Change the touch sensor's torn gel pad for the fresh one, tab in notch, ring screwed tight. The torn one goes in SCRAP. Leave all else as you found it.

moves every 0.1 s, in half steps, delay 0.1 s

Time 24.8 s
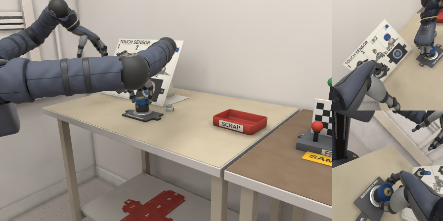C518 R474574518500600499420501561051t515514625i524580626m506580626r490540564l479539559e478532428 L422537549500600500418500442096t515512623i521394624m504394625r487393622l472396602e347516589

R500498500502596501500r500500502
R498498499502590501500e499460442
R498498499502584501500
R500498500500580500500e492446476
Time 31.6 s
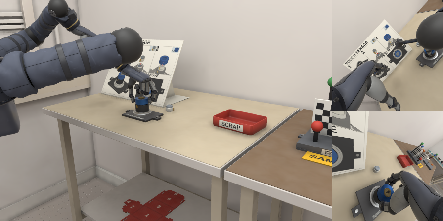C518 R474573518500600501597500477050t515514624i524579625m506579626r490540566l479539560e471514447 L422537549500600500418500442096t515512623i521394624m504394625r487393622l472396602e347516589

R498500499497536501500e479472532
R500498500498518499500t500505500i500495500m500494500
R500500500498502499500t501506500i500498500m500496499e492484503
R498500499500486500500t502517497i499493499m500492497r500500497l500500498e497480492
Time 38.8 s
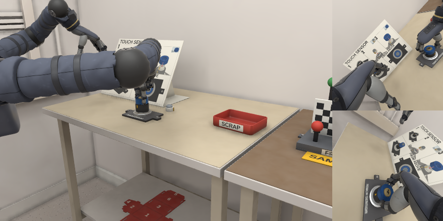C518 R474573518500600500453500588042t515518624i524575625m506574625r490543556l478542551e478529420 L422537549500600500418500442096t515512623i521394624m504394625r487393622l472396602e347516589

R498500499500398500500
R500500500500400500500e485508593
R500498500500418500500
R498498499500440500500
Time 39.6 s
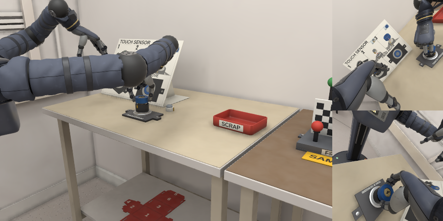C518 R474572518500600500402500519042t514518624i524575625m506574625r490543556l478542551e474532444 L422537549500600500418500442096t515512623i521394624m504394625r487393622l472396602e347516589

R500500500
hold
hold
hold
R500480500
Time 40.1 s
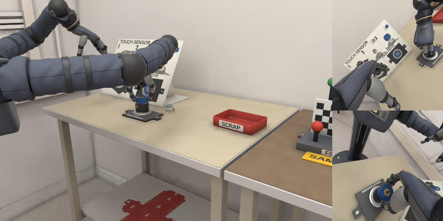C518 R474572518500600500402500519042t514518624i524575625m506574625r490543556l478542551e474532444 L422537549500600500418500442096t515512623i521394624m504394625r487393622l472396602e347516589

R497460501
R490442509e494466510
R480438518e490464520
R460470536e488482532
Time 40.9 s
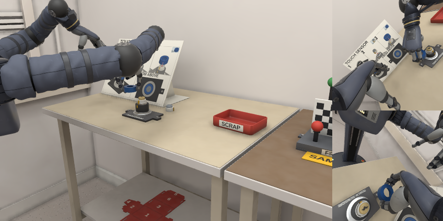C518 R458566532500600500402500519042t515518624i524575625m506574625r490543556l478542551e469528456 L422537549500600500418500442096t515512623i521394624m504394625r487393622l472396602e347516589

R441546552e478526541
R455552538e484526530
R471556525e489526517
R486554514e493526506
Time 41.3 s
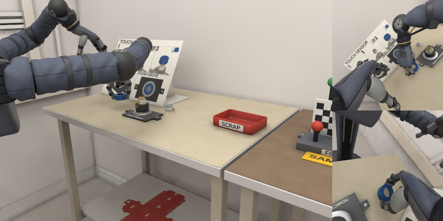C518 R448578541500600500402500519042t515518624i524575625m506574625r490543556l478542551e465533463 L422537549500600500418500442096t515512623i521394624m504394625r487393622l472396602e347516589

R496548505e497524501
R500534500
R500524500t502520496i499490499m500490498
Rt501507499i500496499m500497499
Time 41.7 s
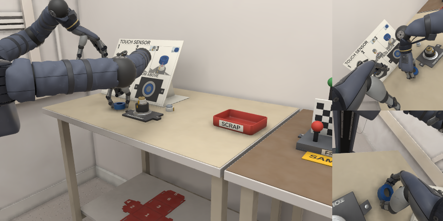C518 R448586542500600500402500519042t515518624i524575625m506575625r490543556l478542551e465538463 L422537549500600500418500442096t515512623i521394624m504394625r487393622l472396602e347516589

Rt500499500i500501500m500501500
R501500498t500498500i500502500m500502500
Rt500497500i500503500m500503500
Rt500497500i500504500m500504500
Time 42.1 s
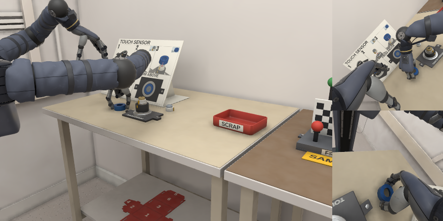C518 R448586542500600500402500519047t515515624i524577625m506577626r490543556l478542551e465538463 L422537549500600500418500442096t515512623i521394624m504394625r487393622l472396602e347516589

Rt500496500i500504500m500505500r500500503l500499504
Rt500498500r500499504l500499503
Rr500498507l501498506
Rl500499503
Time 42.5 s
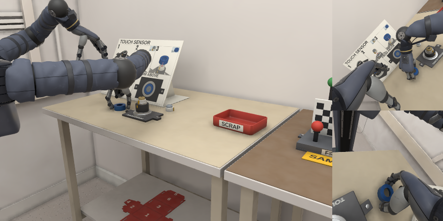C518 R448586542500600500402500519055t515512624i524581625m506582625r490541562l479540556e465538463 L422537549500600500418500442096t515512623i521394624m504394625r487393622l472396602e347516589

Rr500501503l500500503
Rr500500502l500500502
Rl501499502
Rl501500501
Rr500499501l500500501
R498496499
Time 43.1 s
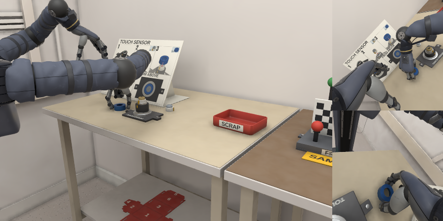C518 R448586542500600500402500519055t515512624i524581625m506582625r490540565l479539559e465538463 L422537549500600500418500442096t515512623i521394624m504394625r487393622l472396602e347516589

R498478499r500500501
R503454499
R513430490
R524420477t500505500i500496500m500496500e511458483
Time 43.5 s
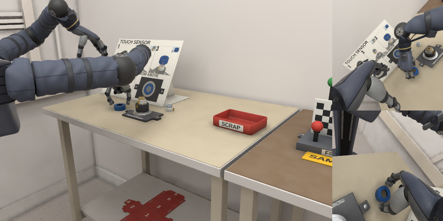C518 R449577541500600500402500519055t515512624i524581625m506582625r490540566l478539560e465534462 L422537549500600500418500442096t515512623i521394624m504394625r487393622l472396602e347516589

R547434456i500495500m500495500e520464465
R566456440t500503500i500499500m500498500e526478450
R573472434499502502500t501511499i499495500m500495499r500500498l501500498e527488448
R567480438t500502500i500498500m500498500r499500500l501500500e522492450
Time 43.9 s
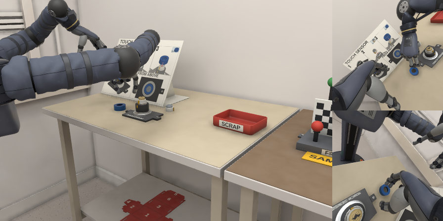C518 R463566527500600500402500520040t515521624i523576625m506576625r490540565l479539559e470528453 L422537549500600500418500442096t515512623i521394624m504394625r487393622l472396602e347516589

R557486447t501507499i500495499m500495499r500500499l500500499e516494459
R546490458t500496500i500501500m500501500r500500501l500500501
R534494468
R524498477
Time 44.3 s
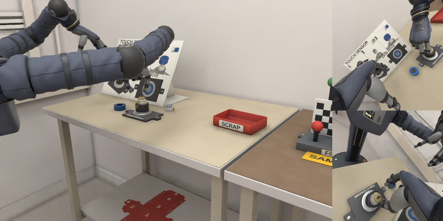C518 R472564519500600500402500520041t515519624i524575625m506575625r490540566l479539559e473527446 L422537549500600500418500442096t515512623i521394624m504394625r487393622l472396602e347516589

R513498488
hold
hold
hold
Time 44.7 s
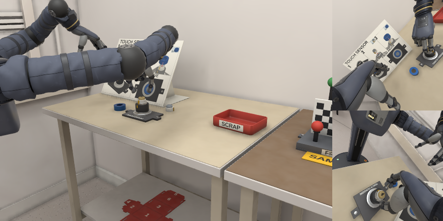C518 R474564518500600500402500520043t515518624i523576625m506576625r490540566l479539560e474527445 L422537549500600500418500442096t515512623i521394624m504394625r487393622l472396602e347516589

hold
hold
R499514502
R499526504t500503500i500497500m500497500
R499534502t500505500i500498500m500498500
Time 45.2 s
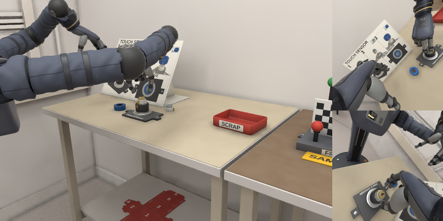C518 R474566518500600500402500520043t515518624i523576625m506576625r490540566l479539560e474529445 L422537549500600500418500442096t515512623i521394624m504394625r487393622l472396602e347516589

R500532500t500502500i500498500m500498500
R500526500t500504500i500497500m500498500
R500518500t500499500i500499500m500499500
R498510499
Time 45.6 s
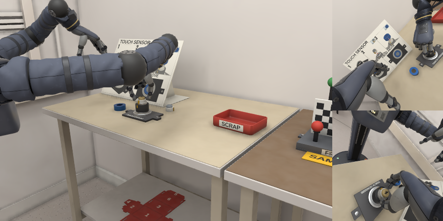C518 R474572519500600500402500520035t515522624i523572625m506573625r490540566l479539560e474532444 L422537549500600500418500442096t515512623i521394624m504394625r487393622l472396602e347516589

Ri500501500
hold
Rt500503500i500496500m500497500
Rt500511500i500490500m500490500
Rt500504500i500498500m500499500
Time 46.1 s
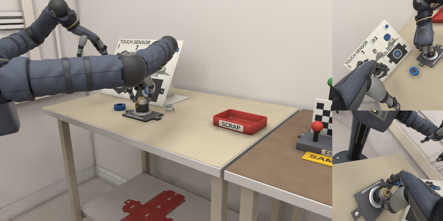C518 R473573518500600500402500520034t515522624i523570625m506571625r490540566l479539560e474532444 L422537549500600500418500442096t515512623i521394624m504394625r487393622l472396602e347516589

Rt500499500i500498500m500499500
R500500500t500503499i500497499m500498499
Rt501510498i499493499m500493499r500500498l500500498
Rt501515497i499491498m500492498r500500497
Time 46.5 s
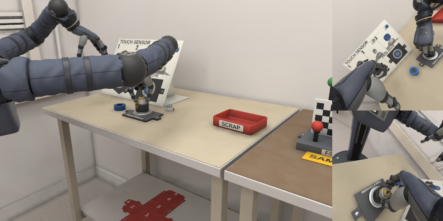C518 R473573518500600500402500520027t515525624i524567625m506567625r490540566l479539559e474532444 L422537549500600500418500442096t515512623i521394624m504394625r487393622l472396602e347516589

Rr500500497l501500497
Rt501515497r500500497
Rt502515496m499492497r500500497l501501498
Ri499492498r500500497l501500498
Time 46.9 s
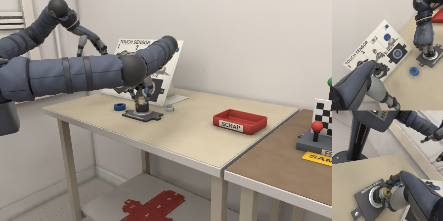C518 R473573518500600500402500520025t515526624i524566625m506567625r490540562l479540556e474532444 L422537549500600500418500442096t515512623i521394624m504394625r487393622l472396602e347516589

Rt502515496r500500497l500500498
Ri499491497m500492497l500500498
R500498500t502516496r500501497l500500498
R503478499500502500500m500491497l500501498e500484500
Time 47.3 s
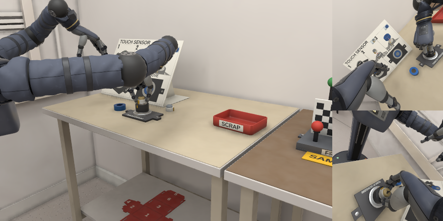C518 R473573518500600500402500520025t515526624i524566625m506567625r490540559l479540553e474532444 L422537549500600500418500442096t515512623i521394624m504394625r487393622l472396602e347516589

R508458497500506500500e499472491
R526456489500522500500
R545468479500540500500m500493498r499501499l500501499
R560486472500556500500
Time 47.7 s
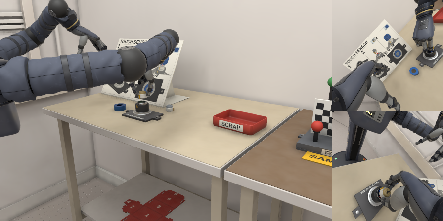C518 R477565517500600500405500531024t515526624i524565625m506565625r490541557l478541552e475528440 L422537549500600500418500442096t515512623i521394624m504394625r487393622l472396602e348516589

R568502469500564500500
R572508470500568500500m500493497r500502499e511500427
R570508469500568500500e508496430
R570506469501568498500e505496433
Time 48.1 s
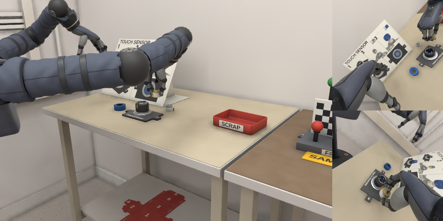C518 R492565511499600499431500572024t515526624i524565625m506565625r490543556l478542551e478528425 L422537549500600500418500442096t515512623i521394624m504394625r487393622l472396602e347516589

R570508469501568498500e501498436
R572506470503568499500
R570508469500568500500
R570508469500570500500
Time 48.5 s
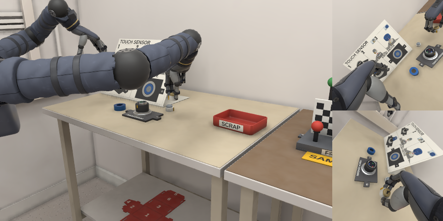C518 R510567503499600500482500598024t515526624i524565625m506565625r490543556l478542551e478527412 L422537549500600500418500442096t515512623i521394624m504394625r487393622l472396602e347516589

R569506471501570498500
R570508469501568498500e498486473
R570508469500568500500e498480484
R572506470500568500500e497478492
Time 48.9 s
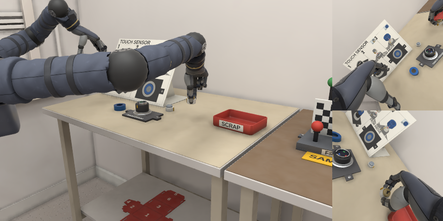C518 R524569497500600500528500596024t515526624i524565625m506565625r490543556l478542551e477525406 L422537549500600500418500442096t515512623i521394624m504394625r487393622l472396602e347516589

R570508469498568499500
R567508470498568499500
R566506474501566498500
R559506476501558498500
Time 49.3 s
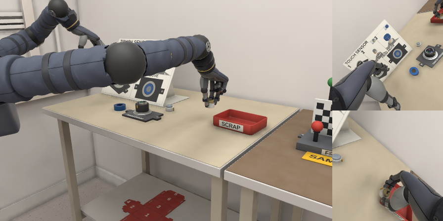C518 R539571491499600500571500570024t515526624i524565625m506565625r490543556l478542551e477522408 L422537549500600500418500442096t515512623i521394624m504394625r487393622l472396602e347516589

R551506479498550499500t503517496i498491498
R546504481498542499500
R541504484498532499500
R540506481498522499500
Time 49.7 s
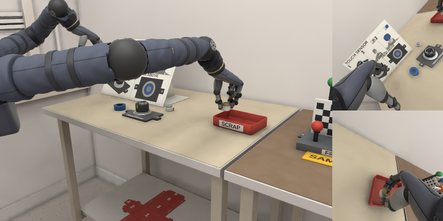C518 R551572486500600500592500538024t516526624i524566626m506565625r490543556l478542551e477521414 L422537549500600500418500442096t515512623i521394624m504394625r487393622l472396602e347516589

R540506481498514499500
R536504484500508500500
R528502489
R515500495
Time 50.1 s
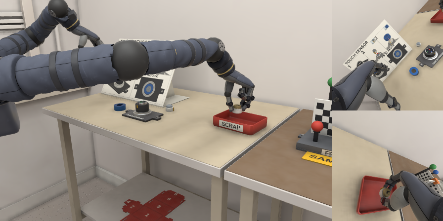C518 R558573483499600500595501532024t516526624i524566626m506565625r490543556l478542551e478523418 L422537549500600500418500442096t515512623i521394624m504394625r487393622l472396602e347516589

hold
R500500500
hold
hold
hold
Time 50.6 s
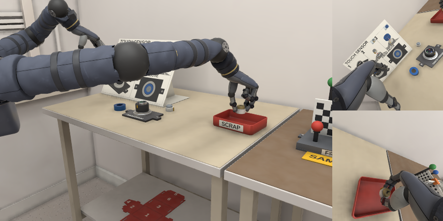C518 R560573482499600500595500532024t516526624i524566626m506565625r490543556l478542551e478524419 L422537549500600500418500442096t515512623i521394624m504394625r487393622l472396602e347516589

R498516506t501516495e499496504
R496534511e500506506
R496542509
R499544502
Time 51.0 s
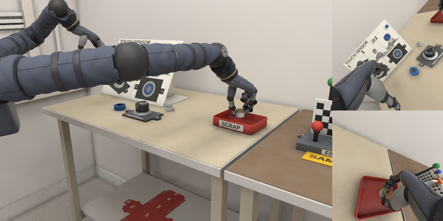C518 R559579484499600500595500532024t516526624i524566626m506565625r490543556l478542551e478525420 L422537549500600500418500442096t515512623i521394624m504394625r487393622l472396602e347516589

R500534500
R500524500t500512497i499493498m500495498
R500512500t500504499i500498499m500498499
Rt500499500i500501500m500501500
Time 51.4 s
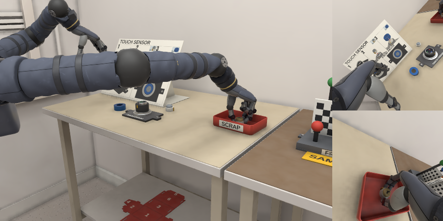C518 R559584484500600500595500532025t515525624i524566625m506566625r490543556l478542551e478528420 L422537549500600500418500442096t515512623i521394624m504394625r487393622l472396602e347516589

Rt500498500i500502500m500502500
Rt500497500i500503500m500503500
Ri500503500m500503500
Ri500504500m500503500r500499501l500500501
Rr500498504l500499504
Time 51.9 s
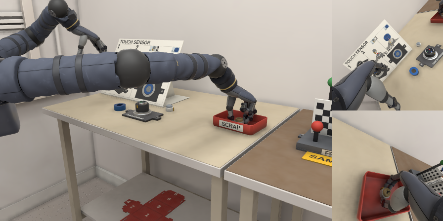C518 R559585484499600500595500532032t515522624i524570625m506569625r490543556l478542551e478528420 L422537549500600500418500442096t515512623i521394624m504394625r487393622l472396602e347516589

Ri500501500l500499503
Rr500499506l501498505
Rl500500503
Rr500500504l500500503
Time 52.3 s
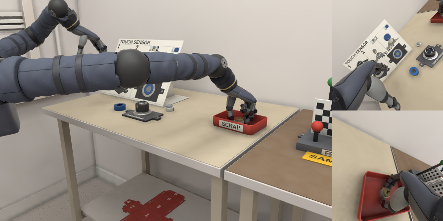C518 R559585484499600500595500532034t515522624i524572625m506571625r490541562l478540556e478528420 L422537549500600500418500442096t515512623i521394624m504394625r487393622l472396602e347516589

Rr500500502
Rr500500502
Rl501500501 Lr500502500
Li501500500m501500500r500520501l501508504
Rr500499501 Li502500500r501552487l503537506
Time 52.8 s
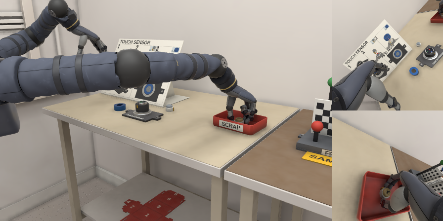C518 R559585484500600500595500532034t515522624i524571625m506571625r490541565l479540559e478528420 L422537549500600500418500442096t515512623i521394624m504394625r488400622l472398603e347516589

Rl500499501 Li502500500m502500500r502561457l507560486
Lr502539448l506551460
Lr502511463l507523456
Lr501501489l501504476
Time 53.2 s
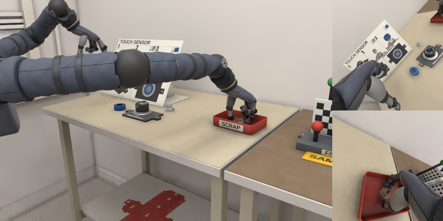C518 R559585484500600500595500532034t515522624i524571625m506571625r490540566l478539559e478528420 L422537549500600500418500442096t515512623i523394624m506394625r490460571l479462571e347516589

Lr500500498l500500492
R500496500 L503502499t500496501i500507501m500504500r500500497l500499495
R500478500500496500500 L517510494t500488501i500515501m500512500
R500458500500490500500 L535518488500498500500i501514500m500512500
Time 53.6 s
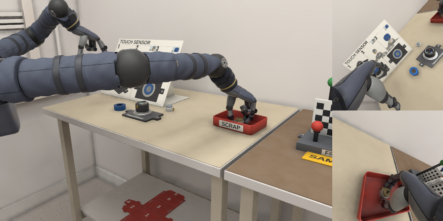C518 R559583484500600500594500533034t515522624i524571625m506571625r490540566l478539560e478527420 L423538549500600500418500442090t515507624i523403626m506399625r490460566l479461560e349516589

R498450499500476500500 L555528481500494500500t500487500i501511500m500512500
R494450498500460500500 L570536474500492500500t500488500i500512500m500512500
R481450493500446500500 L582542472500490500500t500487500i500511500m500512500
R466454489500436500500e498494461 L586544471501488498500t500489500i500505500m500511500
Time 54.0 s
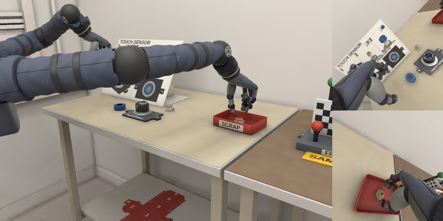C518 R557572483500600500582500558034t515522624i524571625m506571625r490540566l478539560e478525416 L438545544499600500422499438058t515491624i524420625m506416625r490460566l479461560e364518584

R452462486500434500500e495498453 L586542473501488498500t500496500i500503500m500505500
R442470484502432501500e496502455 L587542476501488498500t500497500m500504500
R438478482502432501500e497502463 L588542479501488498500i500503500
R439480485499434502500e495506474 L588544479501488498500t500492499i500505499m500504499r500500498l500500498
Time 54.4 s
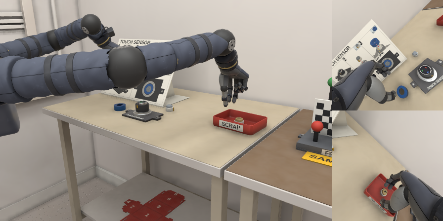C518 R546565480501600500543499590034t515522624i524571625m506571625r490540566l478539560e477525406 L457555538499600500428500431047t515485624i524423625m506423625r490460566l479461560e380521575

R444482484499440502500e498506484 L589542481501488498500t500498500i500501500m500501500r499500500l500501500
R448484486499446502500 L590540484501490498500t500501500i500498500m500499500r500500501l500500501
R456486487499454502500 L589540486501490498500l500500501
R463488490499460502500 L589540486501488498500
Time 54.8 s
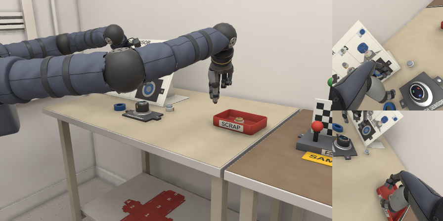C518 R535561477501600500504500600034t515522624i524571625m506571625r490540566l478539560e477526403 L477564534499600500433500425045t515483624i524423625m506423625r490460566l479461560e394525562

R469492492499470502500 L583538490501488498500
R472492494499480502500 L576532491501492498500
R472490494499488502500 L563526492499494497500
R474490494 L552522494
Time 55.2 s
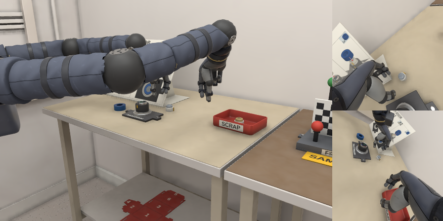C518 R528559475500600500486500599034t515522624i524571625m506571625r490540566l478539560e476526401 L494572532499600500439499421046t515484624i524423625m506423625r490460566l479461560e405529547

R484496496 L539516498
L528510500
R500500500 L514506501
hold
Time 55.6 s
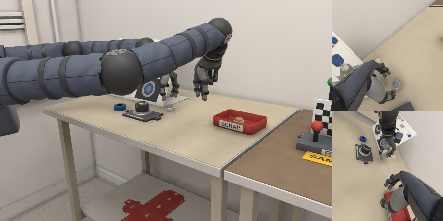C518 R527559474500600500486500599034t515522624i524571625m506571625r490540566l478539560e476526400 L500574532500600500439500421046t515484624i524423625m506423625r490460566l479461560e408530540

hold
hold
hold
hold
L499512502500506500500
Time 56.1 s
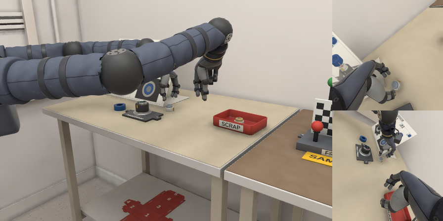C518 R527559474500600500486500599034t515522624i524571625m506571625r490540566l478539560e476526400 L500574532500600500439500421046t515484624i524423625m506423625r490460566l479461560e408530540

L497524501500512500500e493504517
Re497496497 L497536503500510500500e495512519
L497540501500506500500t500497500i500504500m500504500
L499538497t500495500i500502500m500502500r500500499
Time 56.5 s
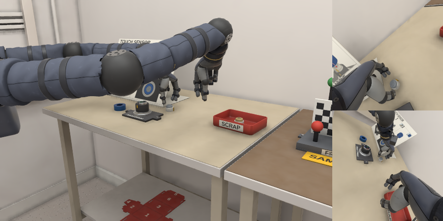C518 R527558474500600500486500599034t515522624i524571625m506571625r490540566l478539560e476525400 L500580532500600500434500425046t515484624i524423625m506423625r490460566l479461560e407533543

L500530500t500497500i500502500m500502500r499500500
L499514502t500496500i500502500m500502500
Lt500491499i499505500m500505499r500500498l500500497
L500500500t500498500i500501500m500501500r501500500l501500500
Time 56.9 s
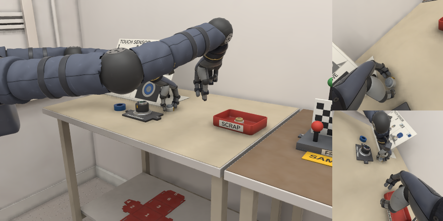C518 R527559474500600500486500599034t515522624i524571625m506571625r490540566l478539560e476526400 L500585532500600500433500425037t515478624i524426625m506426625r490460566l478461560e407535543

L500500500t500499500i500503500m500503500r500500501
Lt500498500i500509500m500509500l500500501
Lt500497500m500509500
Li500505500m500504500
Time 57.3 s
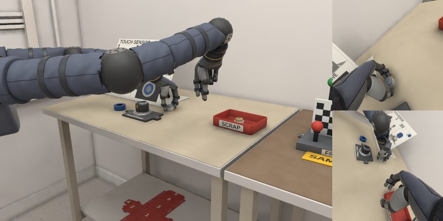C518 R527559474500600500486500599034t515522624i524571625m506571625r490540566l478539560e476526400 L500585532500600500434500425027t515475624i524433626m506433625r490460566l479461559e407536543

Lt500496499i500500499m500499499r500500499
Lt501488498i500502499m500502499r500499498l501500498
Lt502483496i499506498m500506498r500500497
Li499508498m500507498r500500497l501500497
